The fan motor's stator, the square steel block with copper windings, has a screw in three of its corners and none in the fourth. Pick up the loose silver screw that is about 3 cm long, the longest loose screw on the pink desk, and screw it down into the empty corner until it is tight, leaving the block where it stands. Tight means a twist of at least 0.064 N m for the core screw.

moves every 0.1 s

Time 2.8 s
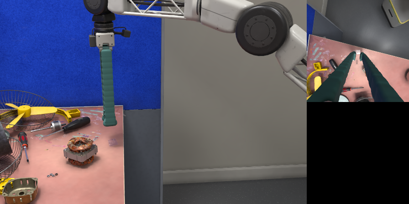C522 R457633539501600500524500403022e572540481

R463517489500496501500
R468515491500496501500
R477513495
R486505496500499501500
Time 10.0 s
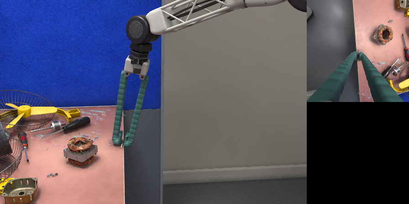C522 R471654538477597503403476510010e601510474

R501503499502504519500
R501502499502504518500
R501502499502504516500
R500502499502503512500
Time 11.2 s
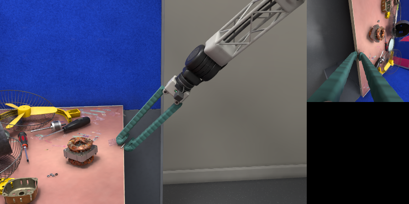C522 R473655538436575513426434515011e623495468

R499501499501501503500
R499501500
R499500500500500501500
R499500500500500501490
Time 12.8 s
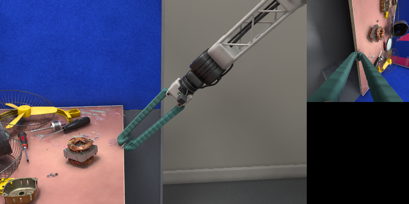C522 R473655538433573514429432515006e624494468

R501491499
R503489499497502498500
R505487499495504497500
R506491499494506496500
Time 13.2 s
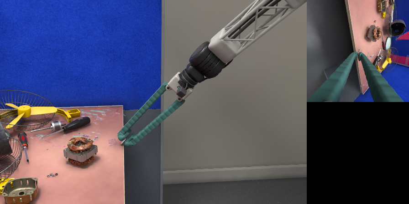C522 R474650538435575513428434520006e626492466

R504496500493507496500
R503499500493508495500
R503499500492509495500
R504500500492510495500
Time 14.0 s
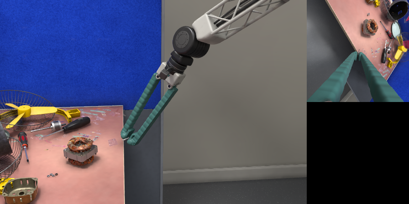C522 R477650538452587510429454554006e622494466

R505502500489517491500
R505504500489520490500
R506504500489522488500
R507504500489525487500
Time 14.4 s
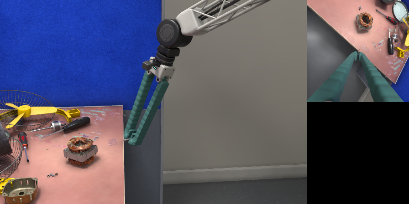C522 R480651538468594507443475578006e614499469

R508505501490527485500
R508505500491527485500
R507507499493525486500
R505510499495521488500
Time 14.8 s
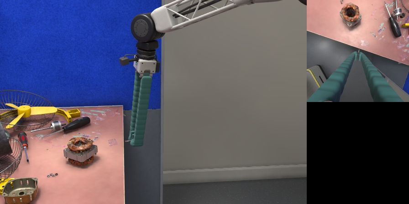C522 R483653538491600502474495596006e600511474

R503515500497515491500
R501520500498510494500
R500524500
R499524500
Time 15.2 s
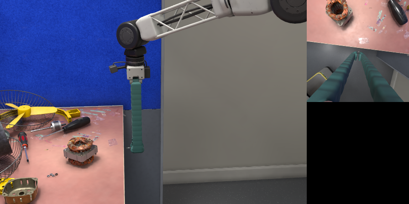C522 R484661538501600500490500599006e591520478

R499516500
hold
hold
R500500499
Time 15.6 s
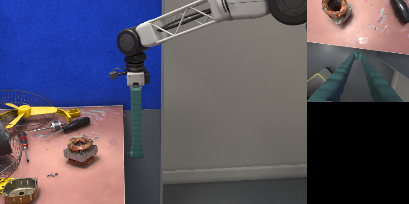C522 R484665538500600500490500599006e590520478

R499500499
R495500500
R491500499
R489501499
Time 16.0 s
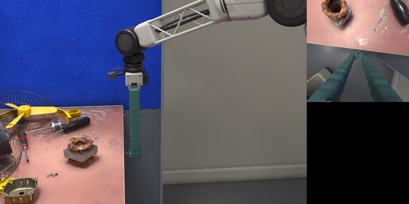C522 R482665538500600500489500599006e589522478

R490499499
R494494499
R497487499
R499483500
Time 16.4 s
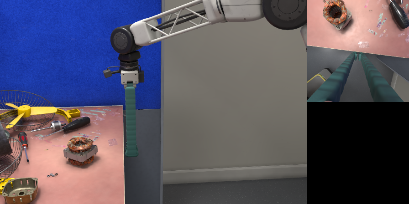C522 R479663538500600500489500599006e587523478

R500484500
R500483500
R500483500
R499485500
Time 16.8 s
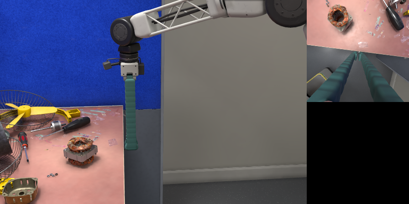C522 R479656538500600500489500599006e588521477

R498487500
R497490500
R498493500
R501488500
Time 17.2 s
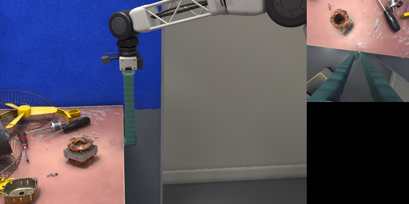C522 R478651538500600500489500599006e588521477

R502480500
R501484500
R500495500
hold
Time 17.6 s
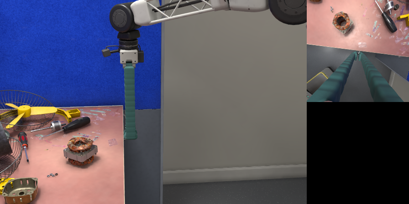C522 R478646538500600500489500599006e590520476

hold
R500499500
R501495500e501494499
R501487500e501486499
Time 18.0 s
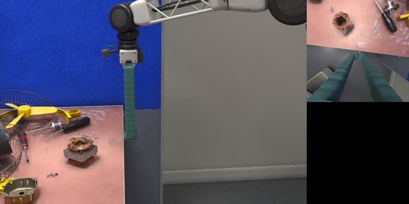C522 R478645538500600500489500599006e590519476

R500478500e501480499
R500475500e500478499
R500475500e500478499
R500477500e500478500
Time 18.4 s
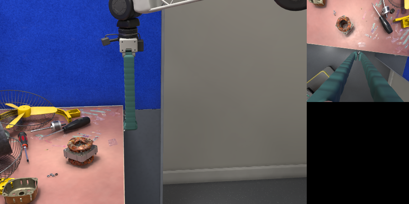C522 R478635538500600500489500599006e590510476

R500483500e499479500
Re499487500
R500499500
hold
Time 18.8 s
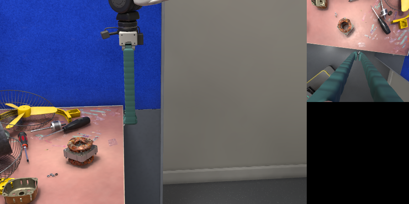C522 R478631538500600500489500599006e589505476

hold
hold
R487494496503486499500
R475488493506472498500
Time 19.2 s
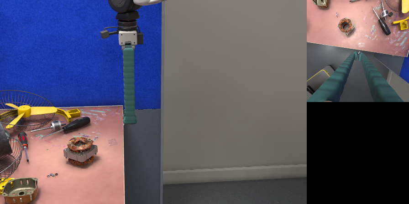C522 R477630537500600501482499598006e588505476

R469487491507467496500
R469489492507466495500
R469493492506466495500
R469496491506466494500
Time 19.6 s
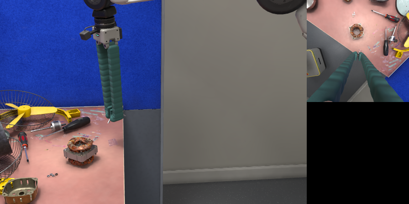C522 R463625533504599511436494577006e577514470

R469500492506466494500
R468501491506466493500
R468501492505466492500
R469502492505466490500
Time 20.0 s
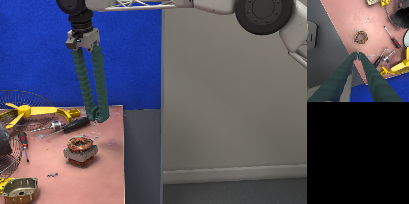C522 R450625529506597522407498536006e564526464

R469502492505467489500
R470501492505468489500
R475502493504473490500
R482501495504480492500
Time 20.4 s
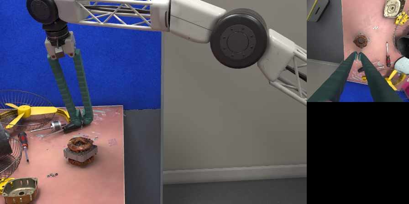C522 R437626526509595531401513491006e550544458

R490501497502489496500
hold
R500500501500500500500
hold
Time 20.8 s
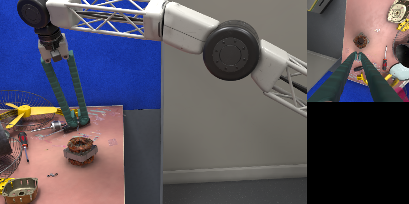C522 R435626525510594534403517481006e547549457

hold
hold
hold
R501505501
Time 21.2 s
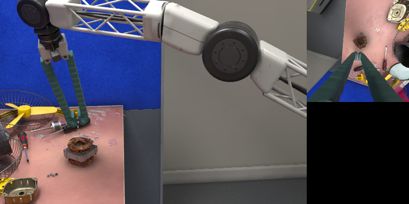C522 R435626525510594534403517482006e547549457

R502511501
R503514501
R503513500
R502512499
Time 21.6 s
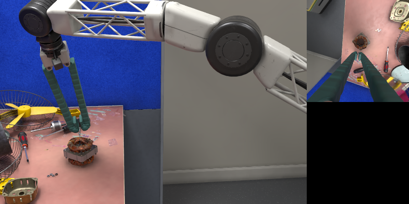C522 R436632525510594534403517482006e548546456

R501510498
R500506498
hold
R500501499
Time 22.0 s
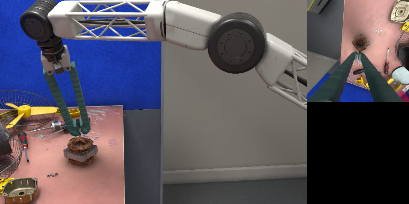C522 R436635525510594534403517482006e549544456

hold
hold
hold
R500500497
R500501495
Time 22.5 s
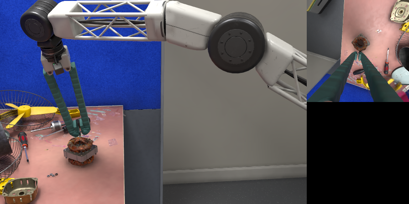C522 R436635524510594533403517482006e550544456

R500502496
R500503498
R500503499
R500503500
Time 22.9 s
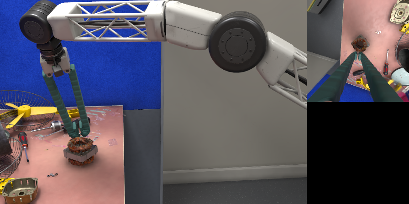C522 R436636523510594534403517482006e550543455

hold
R500503500500501500500
hold
hold
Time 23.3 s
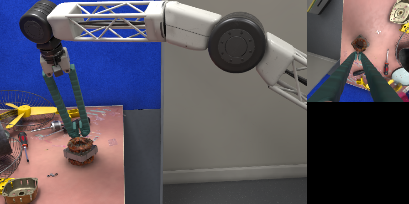C522 R436636523510594533403517482006e549544455

R500500500
R500499500
hold
R499499500
R499500500
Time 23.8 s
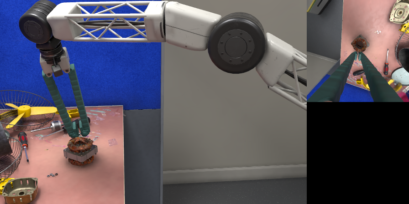C522 R435636523510594534403517482006e549544455

R500501500
hold
R501501500
hold
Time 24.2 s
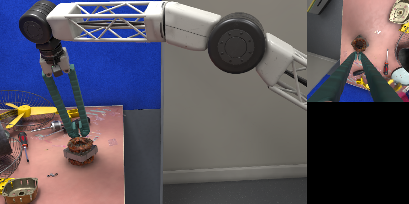C522 R435636523510594534403517482006e549544455

hold
R501502500
hold
hold
